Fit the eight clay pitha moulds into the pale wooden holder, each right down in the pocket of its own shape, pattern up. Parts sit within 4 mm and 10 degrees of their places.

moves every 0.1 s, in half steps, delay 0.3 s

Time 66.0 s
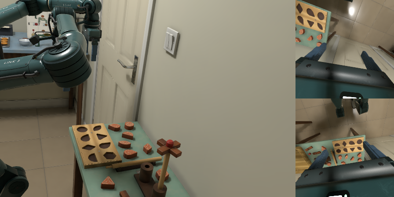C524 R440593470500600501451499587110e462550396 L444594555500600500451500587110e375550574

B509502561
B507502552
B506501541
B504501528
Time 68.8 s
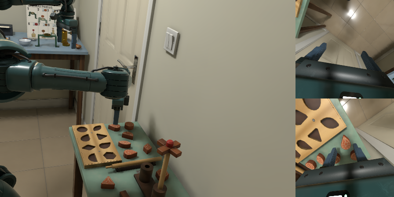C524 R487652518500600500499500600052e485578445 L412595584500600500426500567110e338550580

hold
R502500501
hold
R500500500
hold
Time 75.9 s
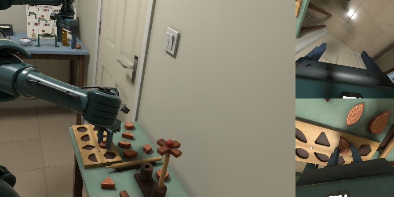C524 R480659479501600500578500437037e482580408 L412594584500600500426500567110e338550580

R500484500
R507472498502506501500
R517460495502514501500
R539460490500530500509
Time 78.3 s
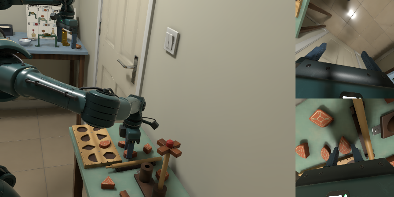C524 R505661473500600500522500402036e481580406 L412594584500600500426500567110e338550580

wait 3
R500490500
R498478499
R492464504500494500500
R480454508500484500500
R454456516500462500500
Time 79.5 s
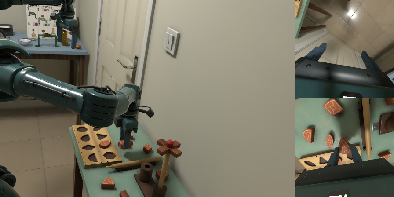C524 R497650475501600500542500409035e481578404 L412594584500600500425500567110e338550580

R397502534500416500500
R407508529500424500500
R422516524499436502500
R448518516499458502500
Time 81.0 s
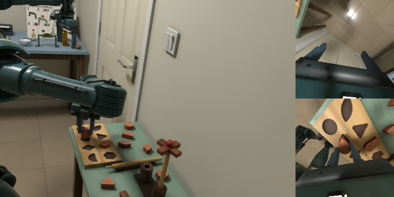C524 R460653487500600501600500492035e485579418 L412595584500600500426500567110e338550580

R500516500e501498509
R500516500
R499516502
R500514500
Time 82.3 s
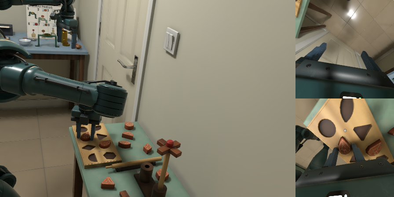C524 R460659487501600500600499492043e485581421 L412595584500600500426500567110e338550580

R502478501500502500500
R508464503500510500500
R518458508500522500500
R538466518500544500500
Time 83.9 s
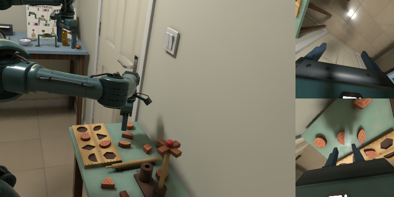C524 R499650505500600500494500400043e486578431 L412595584500600500425500567110e338550580

hold
hold
hold
R500500500
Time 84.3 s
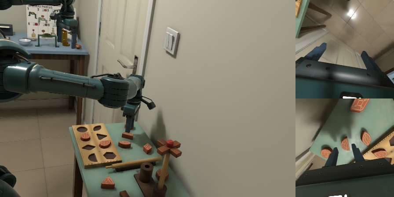C524 R503653506501600501477501403043e486580435 L412594584500600500426500567110e338550580

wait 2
R498514499
R498528499499498502500
R500532500
R500528500500500500478
R500518500
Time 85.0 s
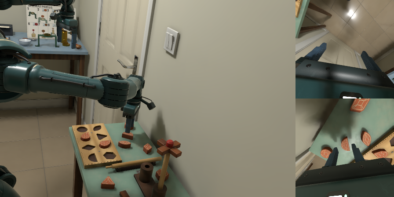C524 R503654506501600501477501403043e486581435 L412594584500600500426500567110e338550580

R500510500
hold
hold
R500492500
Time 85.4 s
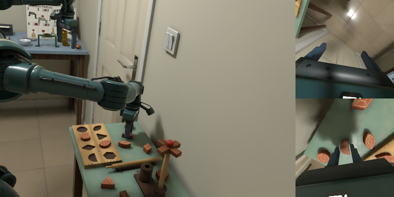C524 R503660506500600500478500403029e486583436 L412595584500600500426500567110e338550580

R500480500
R498464495500494500500
R492456487500484500500
R484456473502466501500
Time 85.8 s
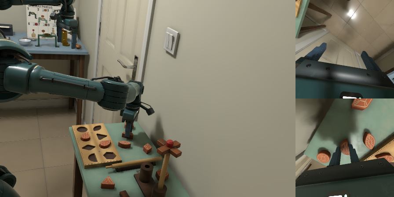C524 R503659506500600500478500403026e486583436 L412595584500600500426500567110e338550580

R474466459499446502500
R467480448500430500500e497482442
R461492440500420500500
R459498435499416502500
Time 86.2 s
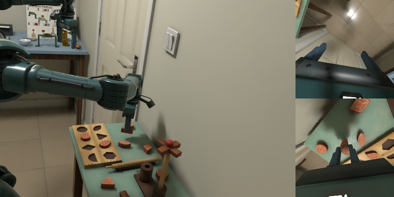C524 R500650502500600501497501400026e486580431 L412595584500600500426500567110e338550580

R459502435499416502500
R459502435500416500500
R458500437500416500500
R458500437500414500500
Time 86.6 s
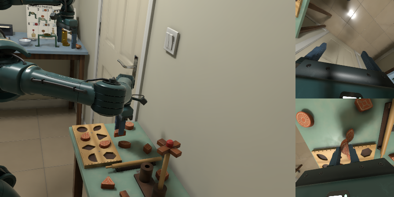C524 R492648489500600501555500416026e485577417 L412595584500600500425500567110e338550580

R460500438499414502500
R461502436499416502500
R460504438500418500500
R464510445500426500500
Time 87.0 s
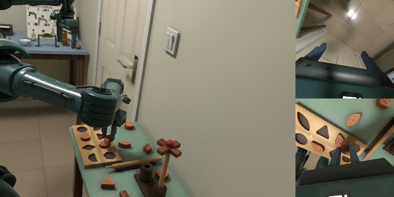C524 R483649475501600501594500467026e480578402 L412595584500600500426500567110e338550580

R470516453500438500500
R481516470500458500500
R491514484500478500500
R496510494
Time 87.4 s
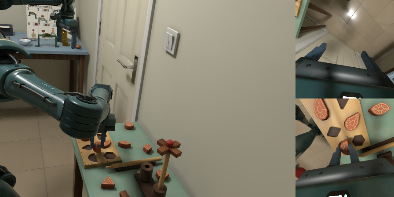C524 R474650462500600501597499524026e473578389 L412594584500600500425500567110e338550580

hold
hold
hold
hold
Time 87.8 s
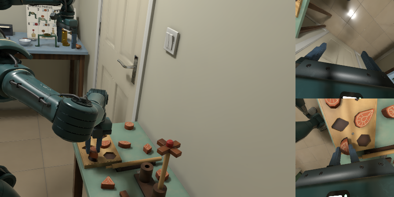C524 R472653458500600501592499539026e470578385 L412595584500600500425500567110e338550580

R501506498498500499500
R501512496496500499500
R501516498
R500516500
R500516500
R500514500
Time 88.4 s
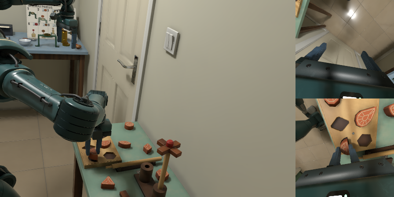C524 R472655458501600499592500538026e471578386 L412595584500600500426500567110e338550580

R500510500
R500506500
R500504500
hold
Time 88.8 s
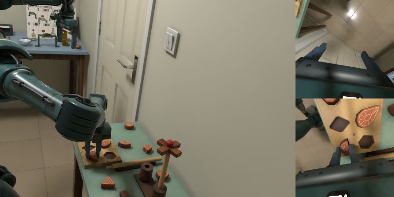C524 R472658458501600499592500539026e472579387 L412595584500600500426500567110e338550580

hold
R500504500500500500510
R500504500500500500508
hold
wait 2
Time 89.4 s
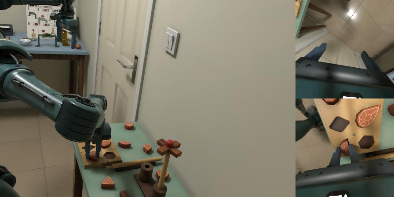C524 R472658458501600500592499539026e471579387 L412594584500600500426500567110e338550580

hold
R500492500
R500482500
R500466500
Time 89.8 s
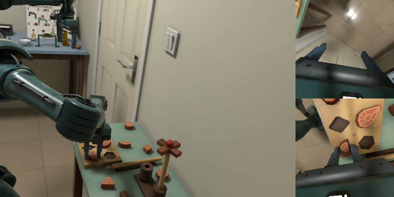C524 R473659458501600499592499539034e472579387 L412595584500600500425500567110e338550580

R500450500
R504440501
R508438501500498500500
R527446497499488497500
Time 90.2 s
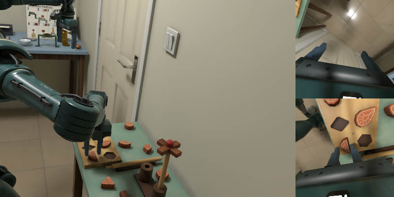C524 R473653458501600499592499538034e471579386 L412594584500600500425500567110e338550580

R554462491498474495500
R583478486496462492524
R607492484495452490500
R620500482496446488500
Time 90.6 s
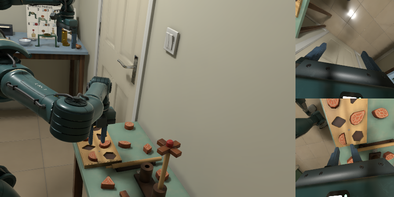C524 R477641457503600499589498545034e469577384 L412594584500600500426500567110e338550580

R625502482494444487500
R627502481492442487500
R627504483490442486500
R620514482489446488500
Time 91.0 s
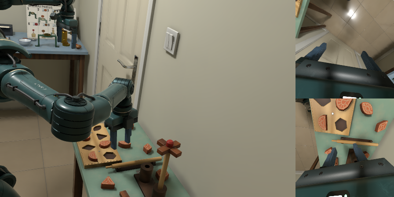C524 R500639454510599498567494574056e469577384 L412595584500600500426500567110e338550580

R612530484489450488500e522496533 Le500500500
R589542486491460490500
R556546492494474494500
R527548497498486495500
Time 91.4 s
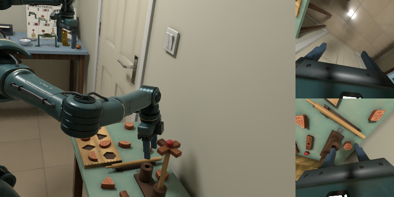C524 R527641450519598497531497595058e473577389 L412594584500600500426500567110e338550580

R511540499
R502524501
R500510500
hold
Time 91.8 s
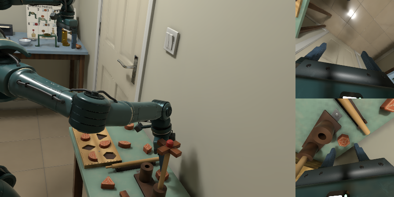C524 R538651448524597497514499599058e476578395 L412595584500600500426500567110e338550580

R498502499
hold
hold
hold
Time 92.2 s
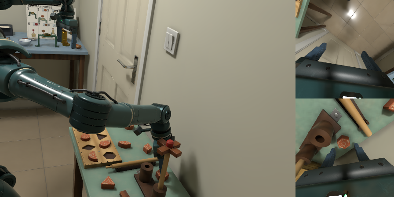C524 R538653448525597497514499599058e477578395 L412595584500600500425500567110e338550580

R500514500497500501500
R499526497
R499530497
R501526498500502500478
R500518500
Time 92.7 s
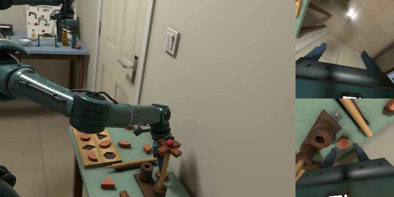C524 R538654448524597497514500599058e477578396 L412594584500600500425500567110e338550580

R499508502
hold
hold
hold
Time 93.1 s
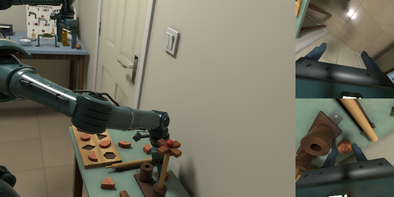C524 R538660448524597496515500599046e478580397 L412595584500600500426500567110e338550580

hold
R500488500
R500472500
R500454500
R500440500
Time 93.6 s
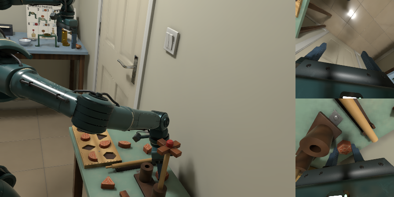C524 R538660448524597496515501599041e478580397 L412595584500600500426500567110e338550580

R497432501
R490434505500498500500
R463448515500492500500
R435464522500488500500
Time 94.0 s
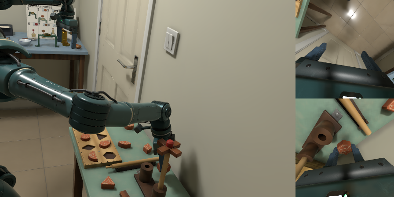C524 R537649447524597496515500599041e476578395 L412595584500600500425500567110e338550580

R409482532500486500500
R390494538500482500500
R383502540499480502500
R381506539501482503500
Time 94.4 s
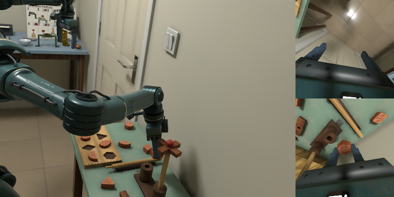C524 R527638451525597498508500600041e474577390 L412595584500600500426500567110e338550580

R387520539501482503500
R399536535499484502500
R428548526500488500500
R457552515502492501500
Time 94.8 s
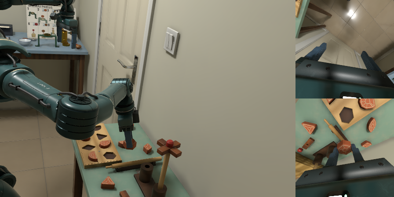C524 R502639460525597501495500600041e471577386 L412595584500600500426500567110e338550580

R479544505
R493530502
R500516500
hold
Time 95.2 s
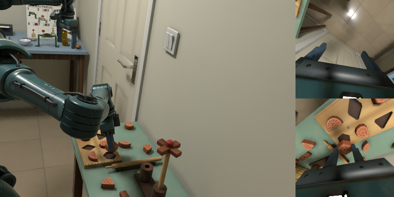C524 R488649465525597503486500599041e473578389 L412595584500600500426500567110e338550580

R502500501
hold
R500500500
hold
hold
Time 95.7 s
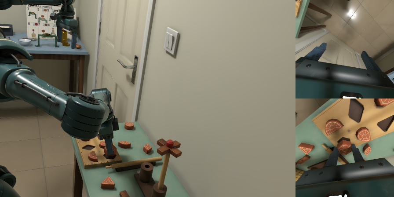C524 R488653465525597504486500599041e474579390 L412594584500600500426500567110e338550580

R500506500498500499500
R502512501
R502514501
R501516498
R499516497
R500516500
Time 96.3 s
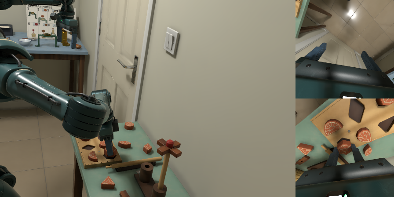C524 R488654465525597503486501599041e474579391 L412595584500600500425500567110e338550580

R500512500
R500506500
R500502500
hold
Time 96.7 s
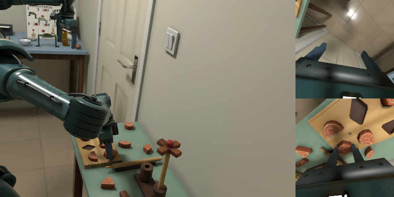C524 R488658465525597503486501599041e475580392 L412595584500600500425500567110e338550580

hold
R500502500500500500510
R500502500500500500508
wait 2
R500494500
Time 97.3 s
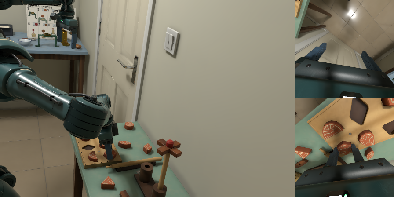C524 R488658465525597503486501599042e475580392 L412595584500600500426500567110e338550580

R500484500
R505470504500502500500
R516460510
R541462523500504500518
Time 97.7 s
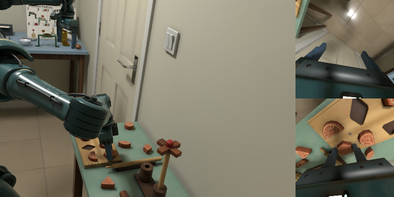C524 R488658465525597503486501599049e475580392 L412595584500600500426500567110e338550580

R568474541500508500500
R592484553500510500500
R604494559500510500500
R602504559500510500500e531500576
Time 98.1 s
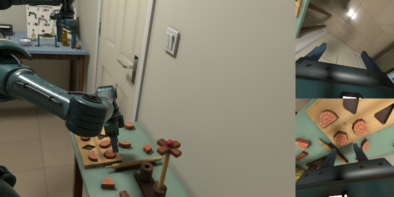C524 R494650468525597502489500599058e475579393 L412594584500600500426500567110e338550580

R591514555501510498500
R570516541501508496500
R541518523501504498500
R520514509
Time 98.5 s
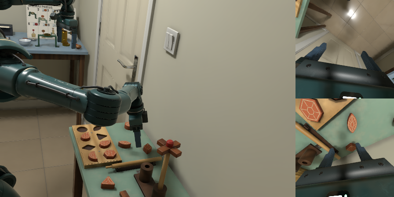C524 R516649481524597500497500600067e482580408 L412595584500600500425500567110e338550580

hold
R501502503
R500502500
hold
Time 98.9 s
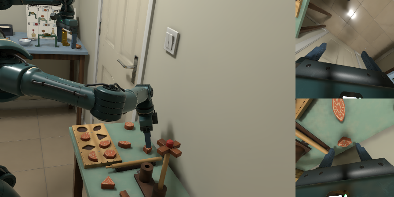C524 R524652486525597500500500600067e485581417 L412594584500600500426500567110e338550580

hold
hold
R500514500502502501500
R500528500
R500534500500502500500
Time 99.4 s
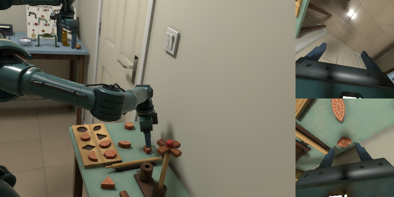C524 R524653486525597500500500600067e485582417 L412594584500600500426500567110e338550580

R500530500501500498478
R500518500
R501508498500500500500
hold
